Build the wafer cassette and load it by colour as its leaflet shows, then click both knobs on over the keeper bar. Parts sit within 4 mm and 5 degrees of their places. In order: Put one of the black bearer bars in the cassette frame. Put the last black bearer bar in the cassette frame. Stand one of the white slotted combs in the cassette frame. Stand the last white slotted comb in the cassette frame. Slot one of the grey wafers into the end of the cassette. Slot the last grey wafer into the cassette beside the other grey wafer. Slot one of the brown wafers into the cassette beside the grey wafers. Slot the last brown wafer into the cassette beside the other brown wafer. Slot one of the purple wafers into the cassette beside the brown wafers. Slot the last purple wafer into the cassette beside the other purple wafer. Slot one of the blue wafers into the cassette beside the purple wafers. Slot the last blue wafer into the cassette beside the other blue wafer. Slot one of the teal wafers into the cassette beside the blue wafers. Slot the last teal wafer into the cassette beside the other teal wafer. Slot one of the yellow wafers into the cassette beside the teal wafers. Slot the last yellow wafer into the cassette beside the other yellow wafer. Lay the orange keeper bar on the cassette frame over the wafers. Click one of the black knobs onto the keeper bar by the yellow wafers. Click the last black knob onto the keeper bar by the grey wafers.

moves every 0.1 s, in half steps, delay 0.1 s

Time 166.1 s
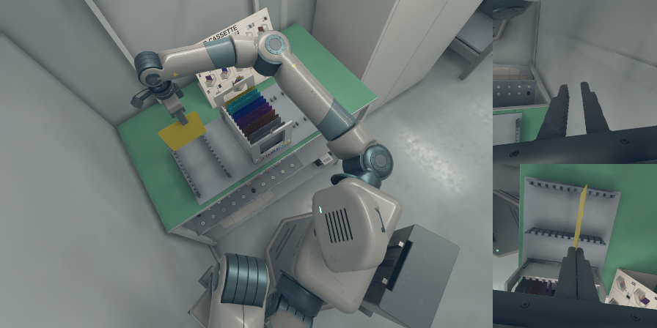C567 R422689373500600500446500584000e502642394 L459659233460590482446461426020e482596161

R555492629
R557498630e559508546
R560502627
R566506620
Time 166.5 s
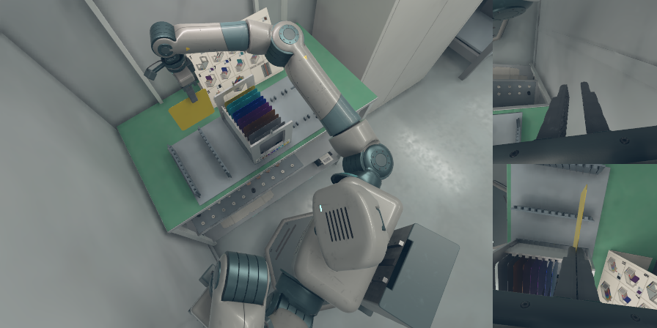C567 R431687395500600499446500584000e511642402 L459659234460590482446461426020e482596161

R581520608
R593534595
R603544584
R609550573
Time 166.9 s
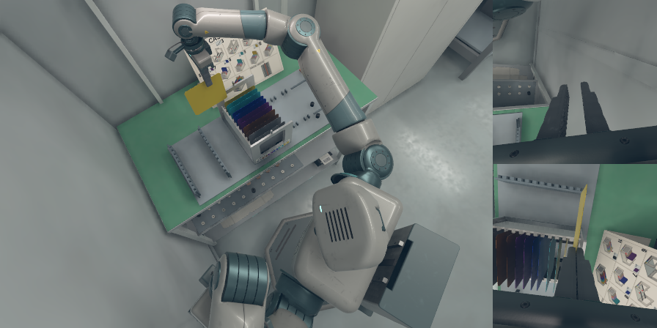C567 R444691413500600500446500584000e524645411 L459659233460590482446461426020e482596160

R611552567
R606550562e605534540
R590542552
R567530539
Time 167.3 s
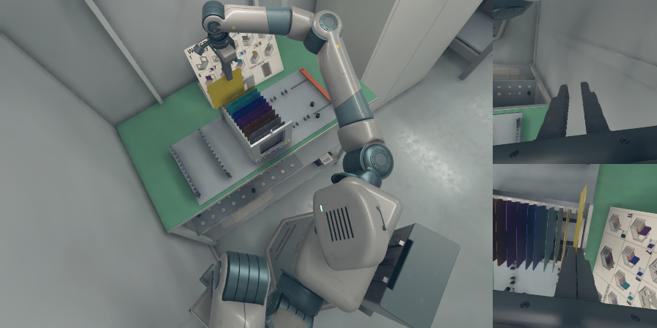C567 R461700425499600500446500584000e542652420 L459659234460590482446461426020e482596161

R541518522
hold
hold
hold
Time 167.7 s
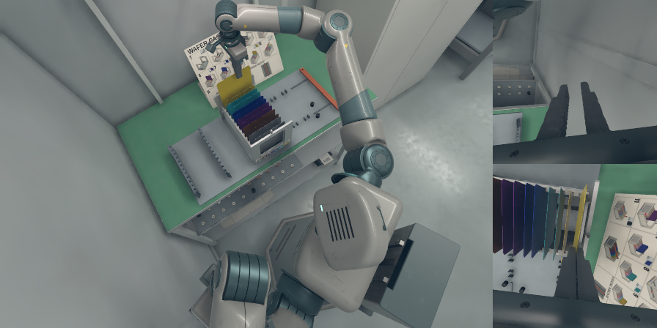C567 R468704429500600500446500584000e551655423 L459659234460590482446461426020e482596161

hold
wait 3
R499496496
hold
hold
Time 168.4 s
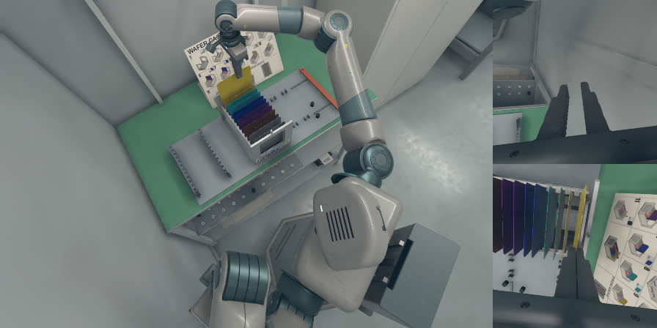C567 R468704429500600500446500584000e551655423 L459659234460590482446461426020e482596161

hold
hold
R501508498
R501522498
R501536498
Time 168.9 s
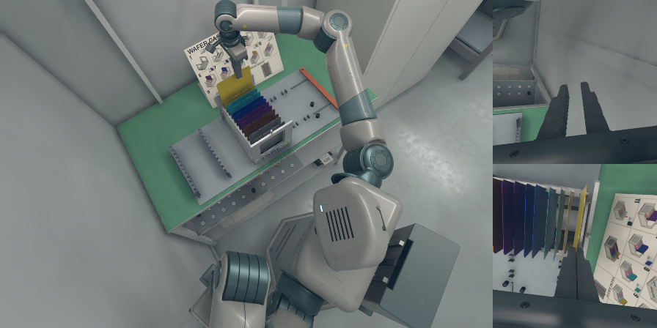C567 R468704429500600500446500584000e551655423 L459659234460590482446461426020e482596161

R503548499
R503566499
R503582499
R501588498
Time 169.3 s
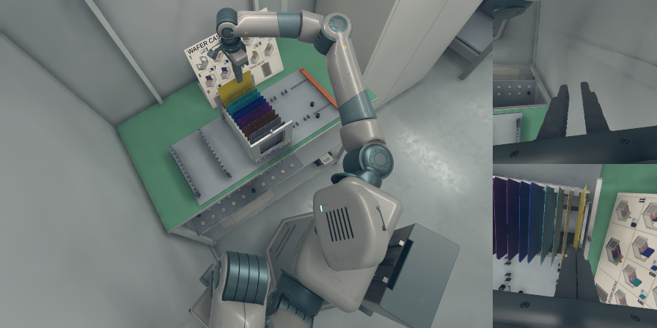C567 R468712429500600500446500584000e552658424 L459659234460590482446461426020e482596161

R501580498
R501560498
R503540497502500501512
R501520496
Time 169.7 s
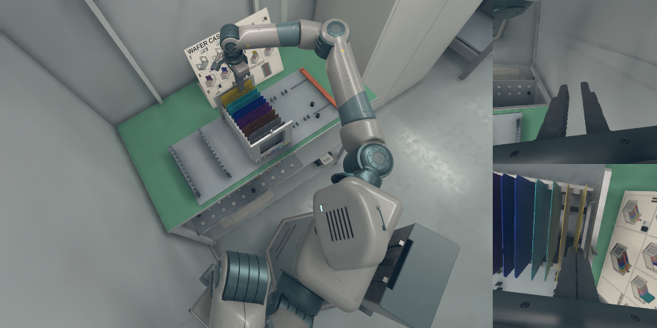C567 R468725429500600500446500584000e552665425 L459659234460590482446461426020e482596161

hold
hold
hold
hold
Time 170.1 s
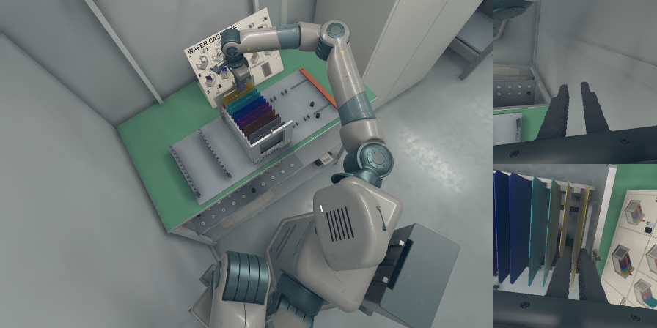C567 R468728429500600501446500584012e553666426 L459659234460590482446461426020e482596161

R501478498e497484497
R503454499
R503418499
R509396499500504500500
R530402504500514500500
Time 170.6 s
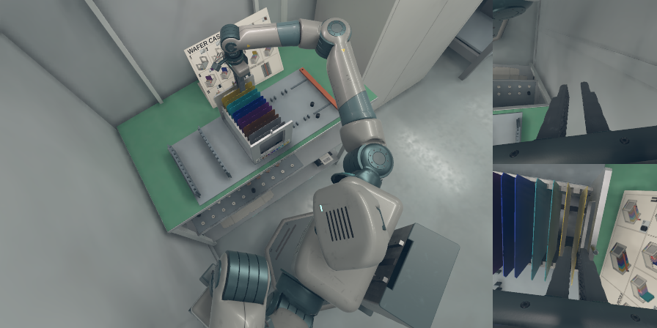C567 R468722429500600501446500584012e553663425 L459659234460590482446461426020e482596161

R556428510500528500528
R579474515500538500500
R591512519500544500500
R596536521498546499500
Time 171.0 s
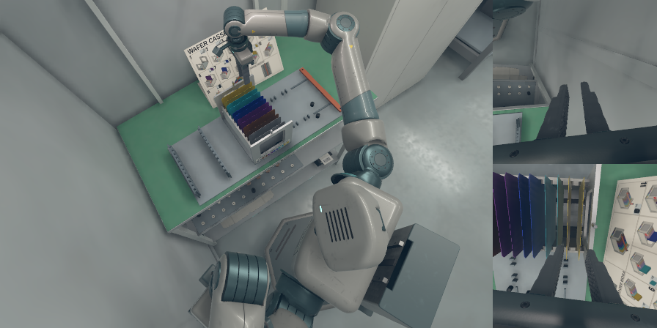C567 R475710431500600501458499591040e559658425 L459659233460590482446461426020e482596161

R596546521498546499500
R596548521498546499500
R595548518500546500500e591528498
R597546519500546500500
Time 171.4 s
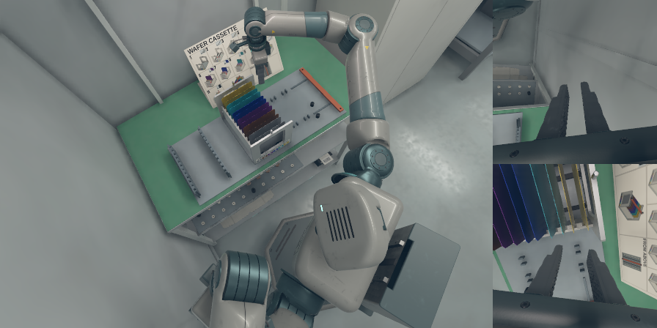C567 R491717435500600500483500599040e575664426 L459659234460590482446461426020e482596161

R597546519500546500500
R597548519500548500500
R594548520500548500500
R594548520501546498500
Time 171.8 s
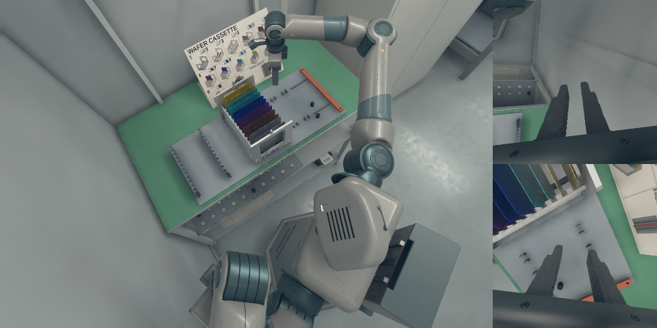C567 R507725439499600500511500599040e591669425 L459659234460590482446461426020e482595161

R595548518501546498500
R597548519500546500500
R597546519500546500500
R597546519500546500500
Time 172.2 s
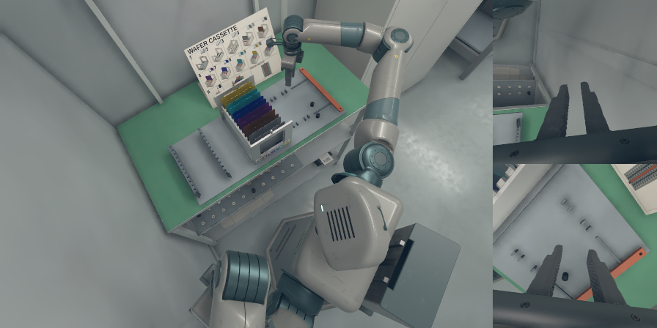C567 R523734443500600500537500593040e605676422 L459659234460590482446461426020e482595161

R595548518500546500500
R595548518500548500500
R594548520500548500500
R594546520500546500500
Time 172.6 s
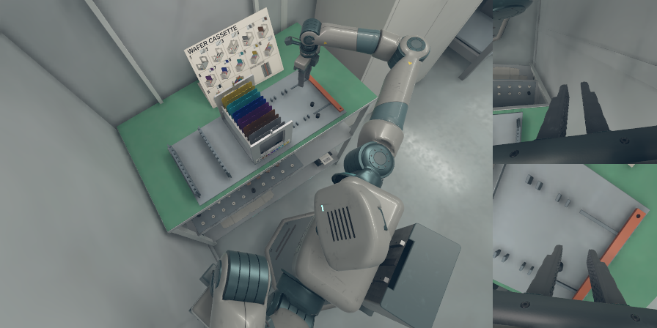C567 R539742446499600500561500579040e618681416 L459659234460590482446461426020e482595161

R594546520501544498500
R581540516501538498500e550524463
R565530513500532500500
R540516507500520500500
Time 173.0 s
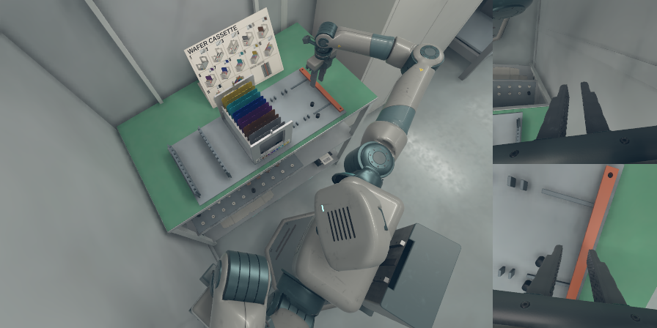C567 R554750450500600500579500561040e629685410 L459659234460590482446461426020e482595161

hold
hold
hold
hold
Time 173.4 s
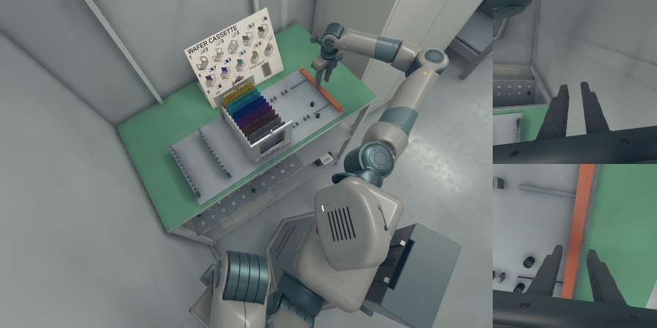C567 R559753451500600500584500554040e632686407 L459659234460590482446461426020e481596161

hold
R501512496
R501526496
R500544494
R499552496
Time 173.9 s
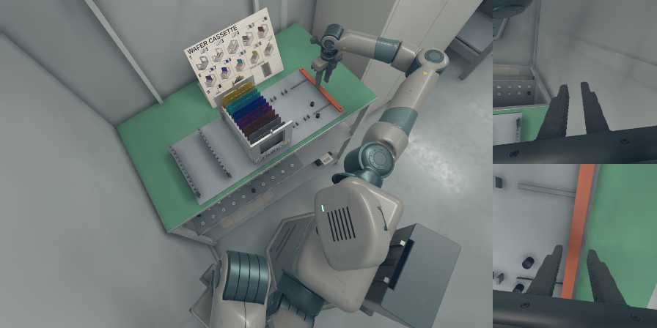C567 R559755451500600500584500554040e632686407 L459659234460590482446461426020e481596161

R499550496502500501500
R501542496
R501526496
hold
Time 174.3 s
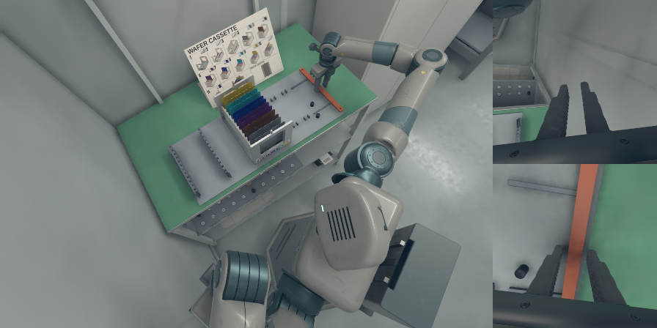C567 R559763451500600500584500554040e632686408 L459659234460590482446461426020e481596161

hold
R501498498500500500460
hold
hold
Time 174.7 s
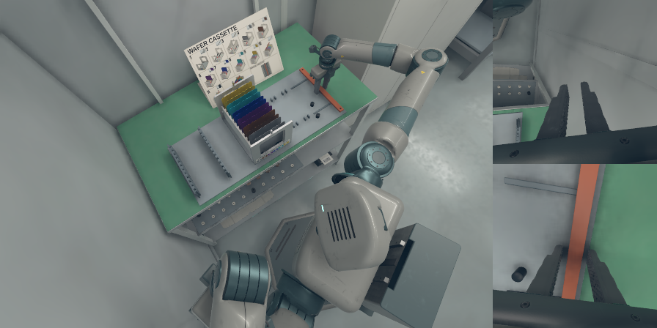C567 R559765451500600500584500554039e632686408 L459659234460590482446461426020e481596161

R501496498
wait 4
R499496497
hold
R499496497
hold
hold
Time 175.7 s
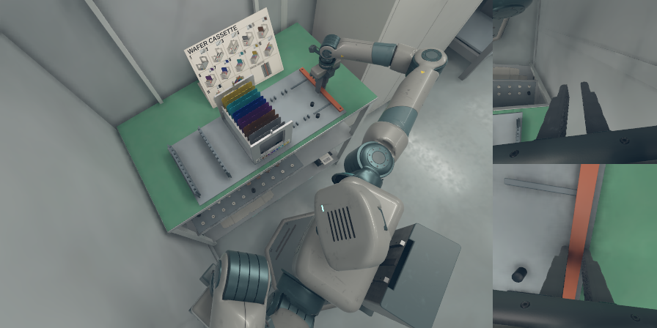C567 R559765451500600500584500554021e632686408 L459659234460590482446461426020e481596161

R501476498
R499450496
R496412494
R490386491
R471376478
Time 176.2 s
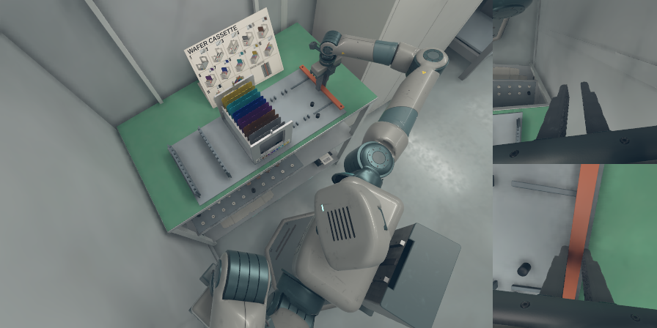C567 R559758451500600500584500554022e632686407 L459659234460590482446461426020e481596161

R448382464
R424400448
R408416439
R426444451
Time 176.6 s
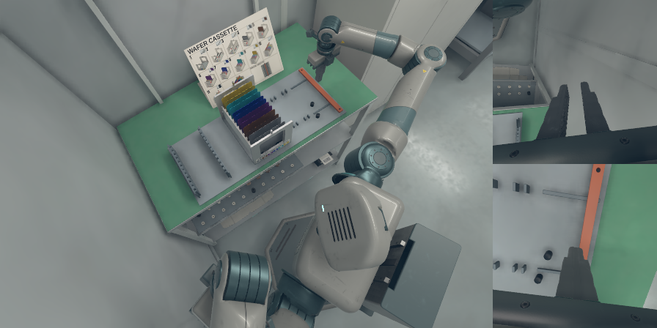C567 R552739446499600501584500554000e628684410 L459659234459590482446461426020e481596161

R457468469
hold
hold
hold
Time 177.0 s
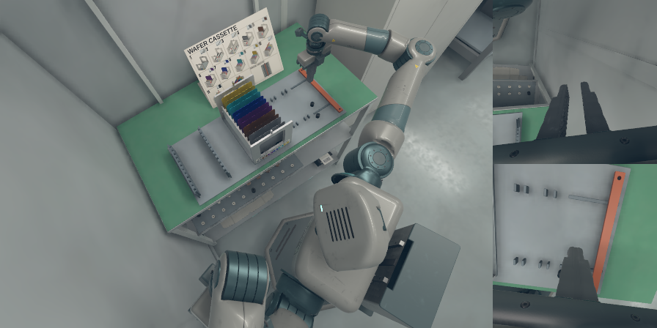C567 R542732440500600501584499554000e622681414 L459659234460590482446461426020e482596161

R501498498
R499498497500500500540
R506504500
R515516505
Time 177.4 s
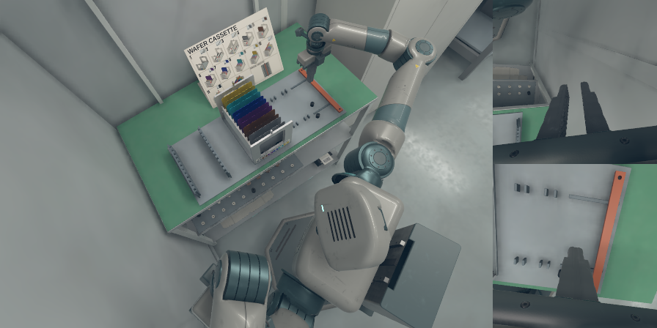C567 R542732440500600500584500554010e621681414 L459659234459590482446461426020e482596161

R532536517
R550558529
R562574537
R567582539
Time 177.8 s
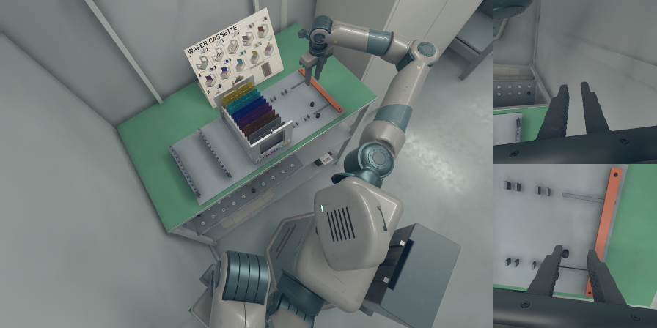C567 R545736442500600500584500554040e625682412 L459659234460590482446461426020e482596161

R560572534
R548556526
R532534517
R517516507
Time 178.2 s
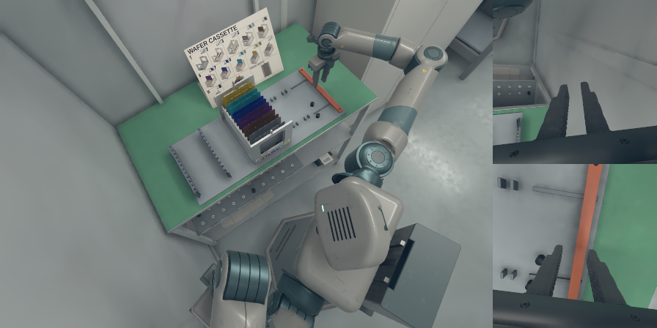C567 R556750449500600500584500554040e631684408 L460659234459590482446461426020e482596161

hold
hold
hold
R501510496
R501526496
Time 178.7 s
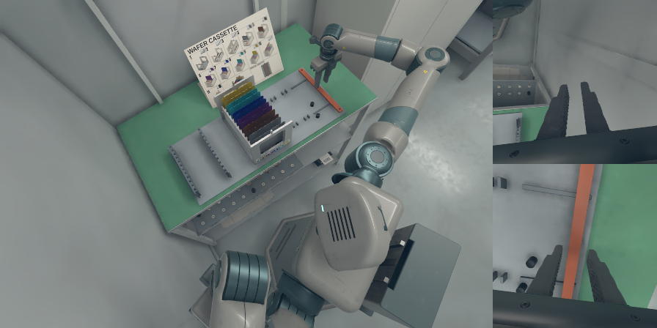C567 R558753450500600500584500554040e632684408 L459659234460590482446461426020e481596161

R501544496
R501554498
R501550498
R501540498
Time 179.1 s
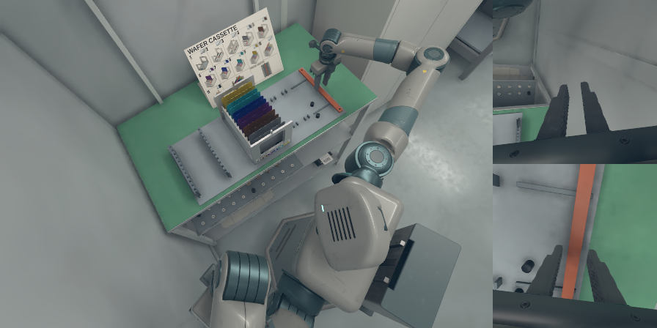C567 R559758450500600500584500554040e632684408 L459659234460590482446461426020e481596161

R501524496
hold
hold
R501498498500500500460
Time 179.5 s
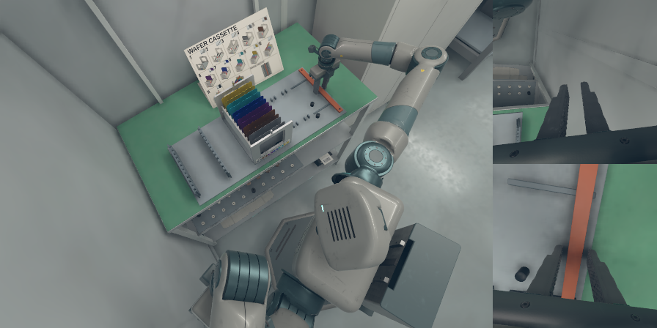C567 R559764450500600500584500554040e631684408 L459659234460590482446461426020e481596161

R501498498
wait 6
R501500498
hold
hold
R501480498
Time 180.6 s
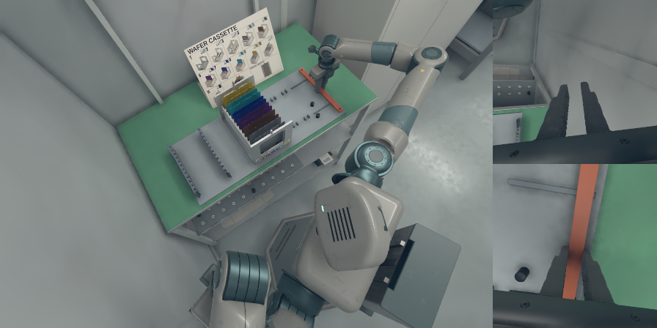C567 R559765450500600500584500554021e631684408 L459659234460590482446461426020e482596161

R501454496
R497414495e501502496
R490384491e497502501
R469374478
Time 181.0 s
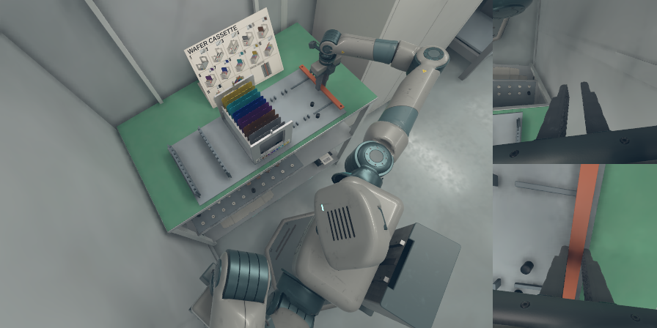C567 R558756450500600500584500554021e632684408 L459659234460590482446461426020e482596161

R448380464
R424398450
R408414441
R398424433
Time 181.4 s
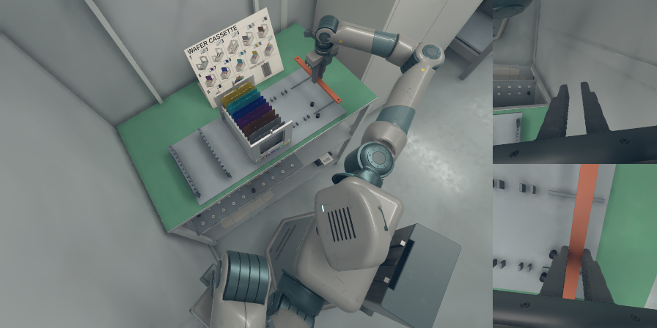C567 R551739446500600500584500553021e628683411 L459659234459590482446461426020e481596161

R394428430
R395430428
R394430430e407460539
R394430430
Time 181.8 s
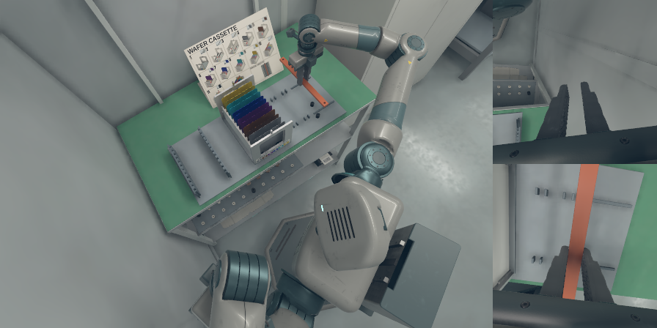C567 R532726433500600500584500554021e614679418 L459659234459590482446461426020e482596161

R394428430
R394428430
R392430430
R391436429
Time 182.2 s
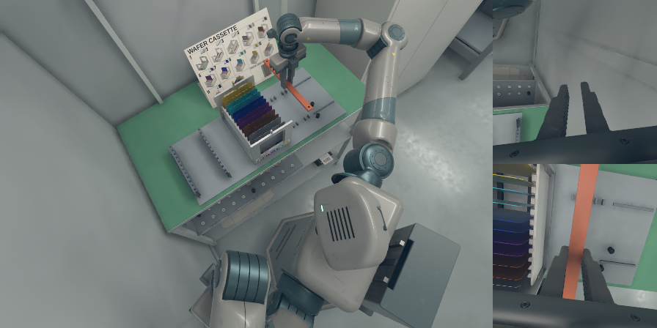C567 R514714422500600500584500554021e597671424 L459659234459590482446461426020e482596161

R389446426
R385460425e376454506
R385474425e376458500
R394490430e386464495
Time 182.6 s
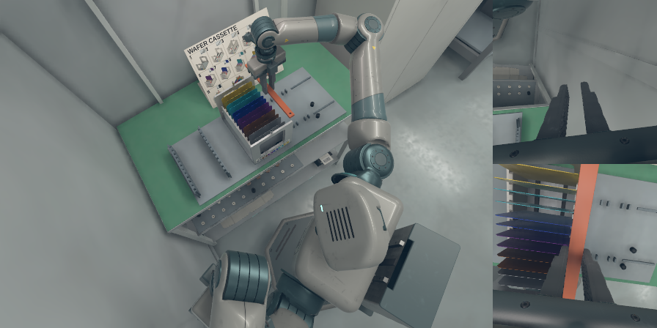C567 R497706411500600500584500554021e577663426 L459659234459590482446461426020e482596161

R410504439
R440518459
R468530477
R489536490
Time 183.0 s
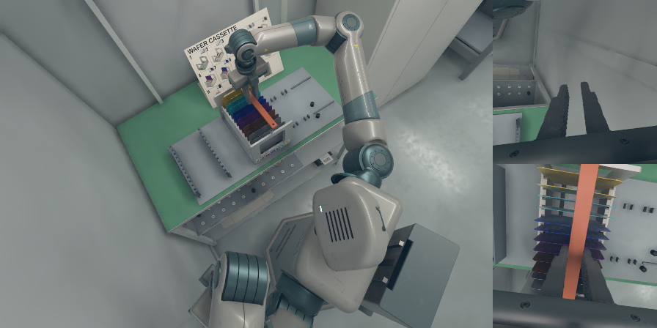C567 R481707401501600500584499554021e560659425 L459659234460590482446461426020e482596161

R497536495
R501524498
hold
hold
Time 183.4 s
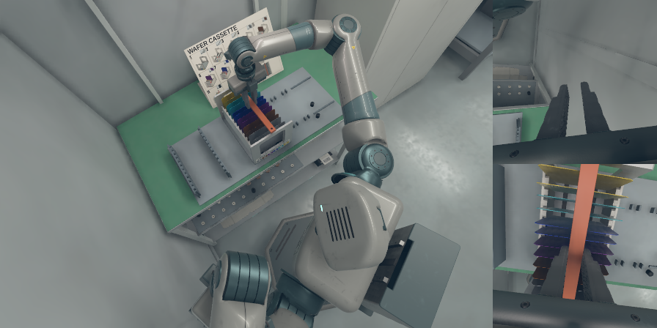C567 R480713400500600500584500554021e559661425 L459659234460590482446461426020e482596161

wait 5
R503496499
hold
hold
hold
R501500498
R498502499
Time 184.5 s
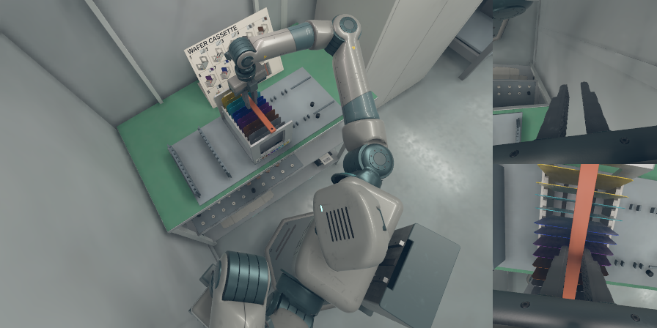C567 R480713400500600500584500554021e559661426 L459659234460590482446461426020e482596161

R498506499
R498508499499500502500
R501510498
R503512499
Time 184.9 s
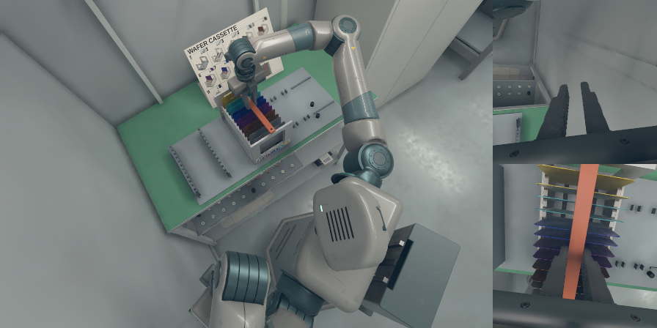C567 R479714400500600500584500554021e559662426 L459659234460590482446461426020e482596161

hold
hold
hold
hold
R501510498
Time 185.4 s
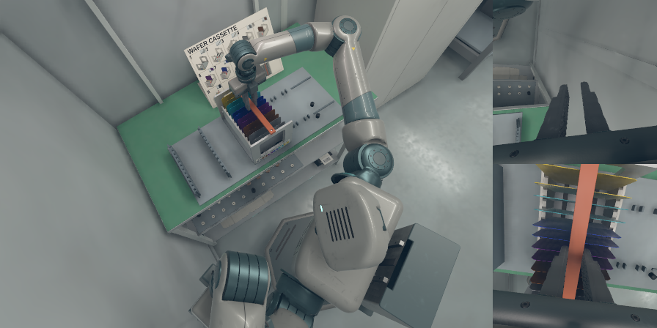C567 R479716401499600500584501554021e560663426 L459659234460590482446461426020e482596161

R501520498
R501524498
R501520498500500500513
R501512498
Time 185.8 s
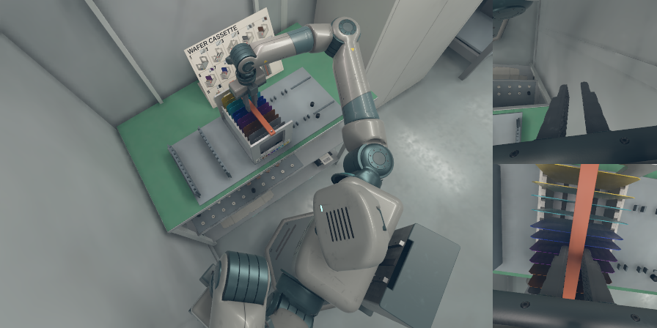C567 R479719401499600500584501554021e560664426 L459659234460590482446461426020e482596161

hold
hold
hold
hold
R501480498
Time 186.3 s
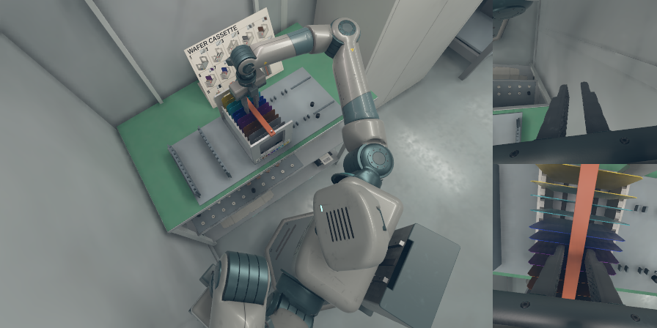C567 R479721401499600500584501554034e560665426 L459659234460590482446461426020e482596161

R501456498
R501422496
R507400498
R529420507502500501500e523466495
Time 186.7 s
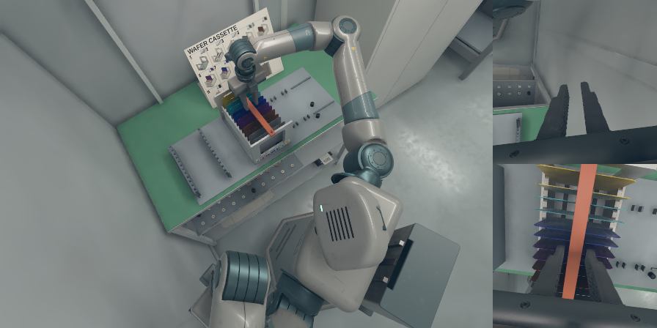C567 R479715401499600499584501554034e559663426 L459659234460590482446461426020e482596161

R556460520503500503497
R583512531
R595548537504500501500
R601568539506500502500
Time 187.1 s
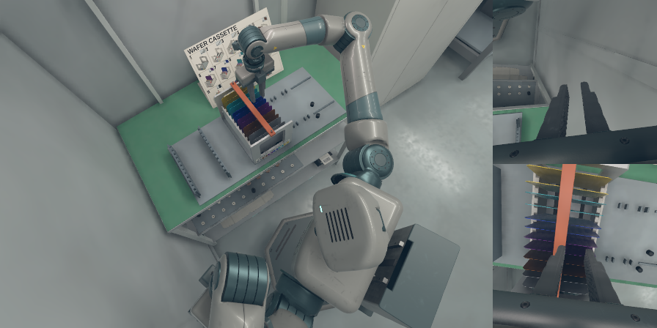C567 R488707404498600501584501554031e567660426 L459659233460590482446461426020e482596161

R601576539506500502500
R602576537506500502500
R602576537506500502500
R602576537506500502500
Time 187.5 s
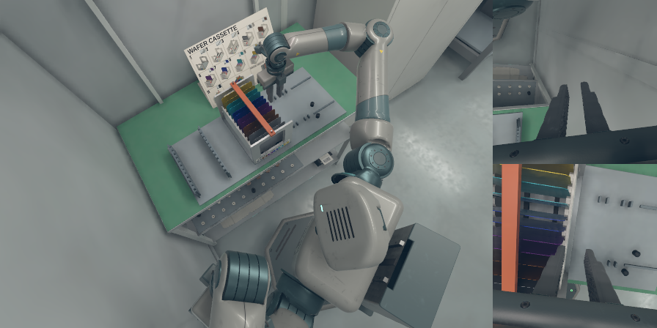C567 R505720411496600504584501554031e586669426 L459659234460590482446461426020e482596161

R602576537506500502500
R603576538506500502500
R601576539506500502500
R601576539506500502500
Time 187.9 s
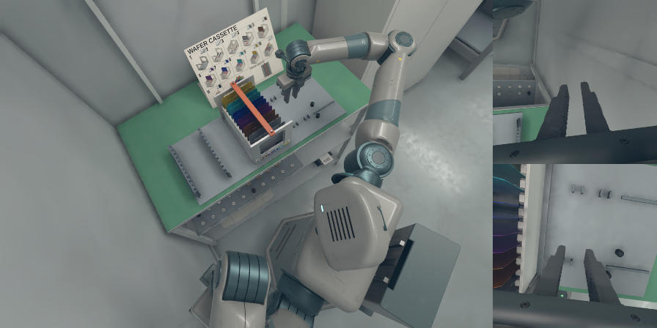C567 R522733419495600507584500554031e606677421 L459659234460590482446461426020e482596161

R602574537506500502500
R602574537506500502500
R598572536506500502500e594524436
R581560530506500502500e575522444
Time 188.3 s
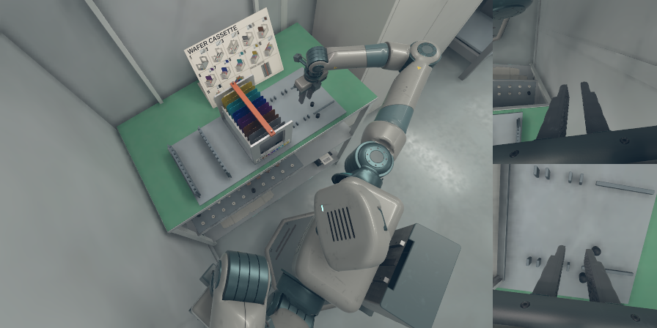C567 R537745425494599510584500554031e625683412 L459659234460590482446461426020e482596161

R560544522e555516459
R534524511
hold
R506502500
